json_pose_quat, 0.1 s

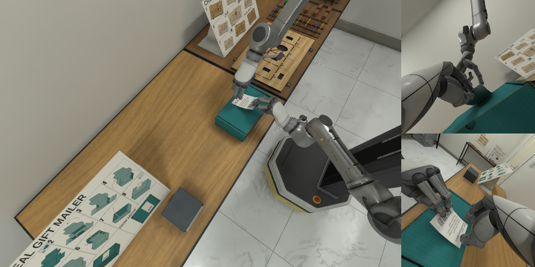R 586 150 862, 0 -1 -100, 8 100 -1, 34, tips 14 25 134, 25 76 135, 7 76 135, -11 44 71. L 507 165 848, 87 -5 -50, -49 9 -87, 0, tips 18 -45 133, 25 -57 135, 7 -57 134, -11 -46 60. Base. Camera 440 656 1548, 26 -32 -91, -83 -55 -4
{"right": {"position": [0.586, 0.150, 0.862], "rotation": [0.001, -0.038, -0.999, 0.005], "gripper": 0.034, "thumb": [0.014, 0.025, 0.134], "index": [0.025, 0.076, 0.135], "middle": [0.007, 0.076, 0.135], "ring": [-0.011, 0.044, 0.071]}, "left": {"position": [0.507, 0.165, 0.848], "rotation": [0.357, -0.574, 0.647, -0.353], "gripper": 0.000, "thumb": [0.018, -0.045, 0.133], "index": [0.025, -0.057, 0.135], "middle": [0.007, -0.057, 0.134], "ring": [-0.011, -0.046, 0.060]}, "base": [0.000, 0.000, 0.000]}

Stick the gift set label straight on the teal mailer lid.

{"right": {"position": [0.586, 0.153, 0.841], "rotation": [-0.001, -0.039, -0.999, 0.003], "index": [0.026, 0.075, 0.135], "middle": [0.007, 0.076, 0.136]}, "left": {"position": [0.506, 0.164, 0.844], "rotation": [0.358, -0.575, 0.647, -0.352], "thumb": [0.013, -0.058, 0.128], "index": [0.023, -0.051, 0.132], "middle": [0.006, -0.051, 0.132]}}
